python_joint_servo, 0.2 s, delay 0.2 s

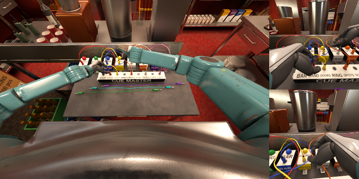R joints 67 8 -87 74 19 -53 122, 592 78 165, 25 60 -76, 93 -38 0, 13, tips 15 27 124, 15 66 125, 7 44 74. L joints 40 56 -64 112 19 -40 105, 494 181 137, 22 -61 -76, -94 -33 0, 13, tips 15 -27 124, 15 -67 125, 6 -43 73. Torso joints 453. Base. Head 0 62. Camera 93 0 611, 47 0 -88, 0 -100 0
right.servo_j([1.178, 0.134, -1.512, 1.287, 0.325, -0.930, 2.130])
right.gripper.move(0.013)
right.move_thumb(0.015, 0.027, 0.124)
right.move_index(0.015, 0.066, 0.125)
right.move_middle(0.007, 0.044, 0.074)
left.servo_j([0.690, 0.973, -1.114, 1.948, 0.333, -0.700, 1.828])
left.gripper.move(0.013)
left.move_thumb(0.015, -0.027, 0.124)
left.move_index(0.015, -0.067, 0.125)
left.move_middle(0.006, -0.043, 0.073)
torso.move(0.453)
base.move(0.000, 0.000, 0.000)
head.move(-0.001, 1.084)

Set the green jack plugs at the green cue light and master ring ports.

right.servo_j([1.329, 0.311, -1.559, 1.603, 0.588, -1.149, 1.880])
right.move_index(0.015, 0.067, 0.125)
left.servo_j([0.851, 1.161, -1.183, 2.108, 0.602, -0.856, 1.542])
left.move_middle(0.006, -0.043, 0.074)
torso.move(0.454)
head.move(-0.001, 1.081)
